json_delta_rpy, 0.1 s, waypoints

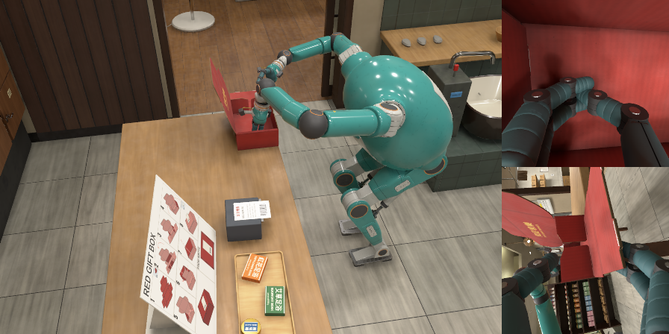R 489 -274 33, 62 76 -17, -11 -12 -99, 60, tips 0 -39 145, 12 38 146, -12 38 147. L 559 36 16, 21 -12 -97, -4 -99 11, 0, tips 0 -2 141, 12 1 143, -12 3 141. Base. Camera 740 1617 1218, -8 -75 -65, -99 13 -4

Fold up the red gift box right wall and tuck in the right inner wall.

{"right": {"position": {"x": 9.0, "y": 8.5, "z": 55.3}, "rotation": {"roll": -2.0, "pitch": 1.9, "yaw": 9.4}, "thumb": {"thumb_x": 0.0, "thumb_y": -0.8, "thumb_z": 0.0}, "index": {"index_x": 0.0, "index_y": 0.3, "index_z": 0.0}, "middle": {"middle_x": 0.0, "middle_y": 0.5, "middle_z": 0.0}}, "left": {"position": {"x": -0.4, "y": 0.2, "z": -4.1}, "rotation": {"roll": 0.2, "pitch": 0.0, "yaw": 0.0}, "thumb": {"thumb_x": 0.0, "thumb_y": -21.1, "thumb_z": -16.4}, "index": {"index_x": 0.0, "index_y": 18.4, "index_z": -11.7}, "middle": {"middle_x": 0.0, "middle_y": 15.6, "middle_z": -8.8}}, "base": {"forward": -0.6, "left": -0.1, "turn_left": 0.0}}
